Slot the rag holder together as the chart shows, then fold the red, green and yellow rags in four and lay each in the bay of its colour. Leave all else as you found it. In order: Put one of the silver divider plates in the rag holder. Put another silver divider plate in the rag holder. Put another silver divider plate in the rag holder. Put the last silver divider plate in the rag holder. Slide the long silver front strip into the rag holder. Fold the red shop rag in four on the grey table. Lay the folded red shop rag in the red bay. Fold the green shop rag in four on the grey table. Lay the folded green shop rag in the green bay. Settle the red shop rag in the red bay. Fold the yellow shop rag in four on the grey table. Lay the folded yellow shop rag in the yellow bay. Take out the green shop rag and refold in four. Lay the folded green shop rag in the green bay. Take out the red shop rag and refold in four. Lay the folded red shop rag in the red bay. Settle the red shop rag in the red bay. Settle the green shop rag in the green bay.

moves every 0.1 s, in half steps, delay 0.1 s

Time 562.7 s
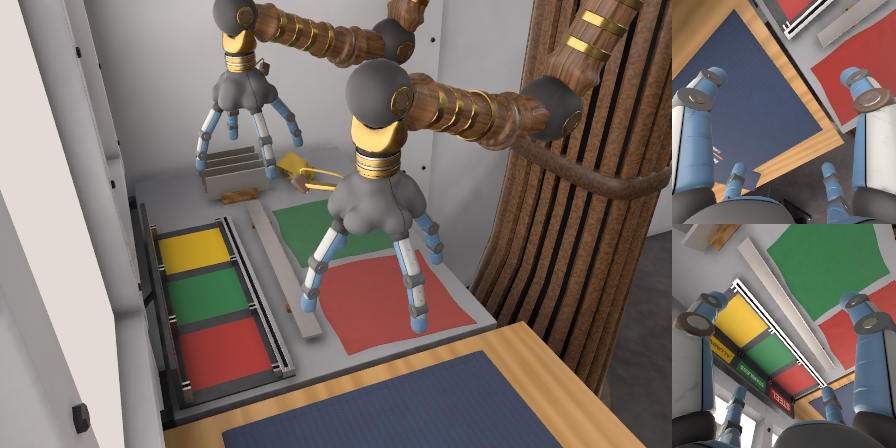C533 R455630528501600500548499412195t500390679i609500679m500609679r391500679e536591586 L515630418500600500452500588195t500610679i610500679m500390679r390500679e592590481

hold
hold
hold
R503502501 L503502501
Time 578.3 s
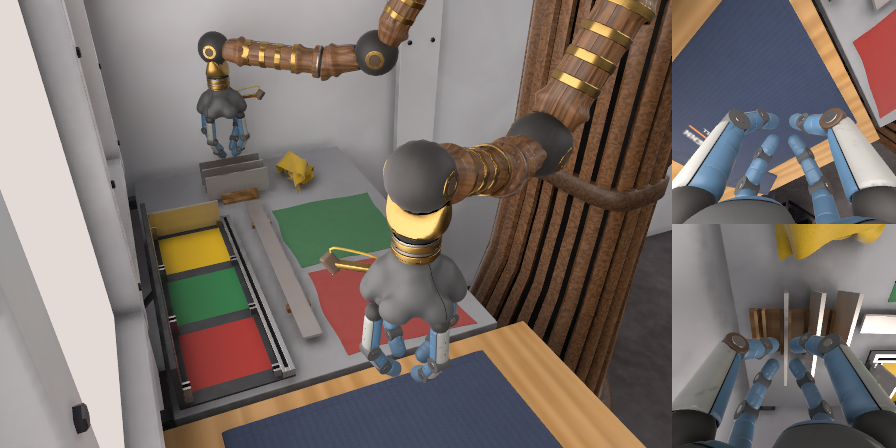C533 R423671619500600500459500409028t500476679i524500679m500524679r476500678e527601605 L525644391500600500452500588028t500524679i523500679m500477678r477500678e587602471

hold
R503506498
R503518498
R503526498
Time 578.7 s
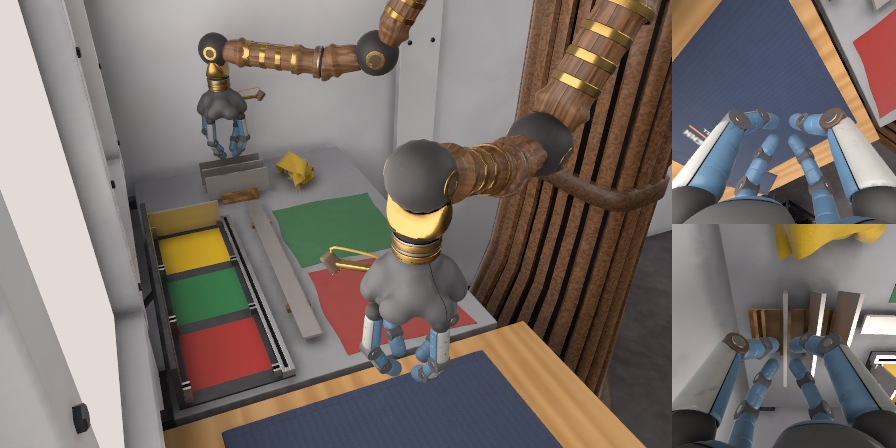C533 R423673619500600500459500409028t500476679i524500679m500524679r476500678e527601604 L525644391500600500452500588028t500524679i523500679m500477678r477500678e587602471

R502530499
R503526501
R503518501
R502508499
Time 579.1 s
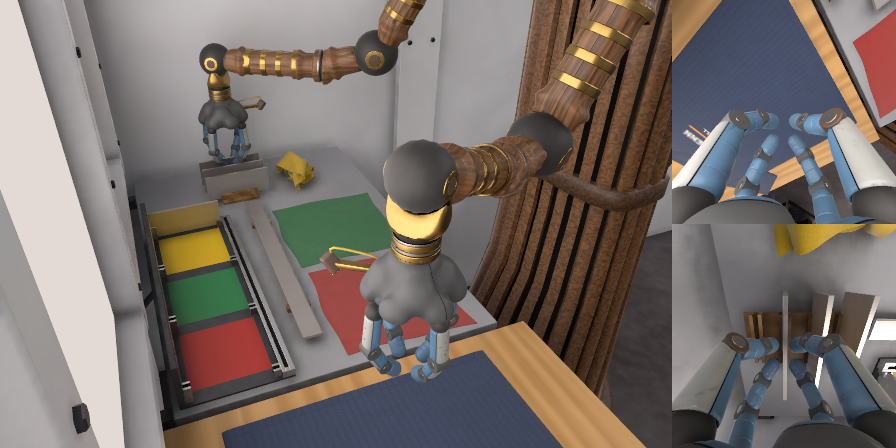C533 R423679619500600500459500409028t500476679i524500679m500524679r476500678e527601604 L525644391500600500452500588028t500524679i523500679m500477678r477500678e587602471

hold
R504498499
R504498499t500503500i497500500m500498500r502500500
Rt500506500i495500500m500495500r504500500
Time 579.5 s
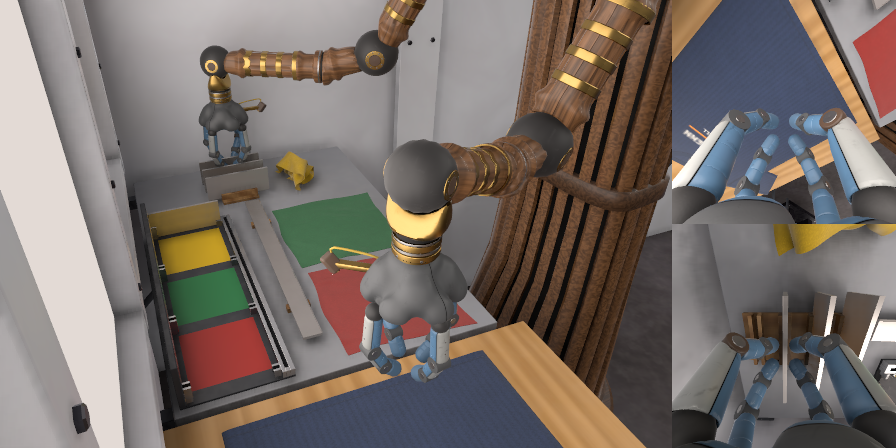C533 R423680619500600501459500409028t500476679i524500679m500524679r476500679e527601604 L525644391500600500452500588028t500524679i523500679m500477678r477500678e587602471

Ri495500500r504500500
Rt500506500i495500500m500495500r504500500
Rt500506500i495500500m500495500r505500500
Rt500506500i495500500m500495500
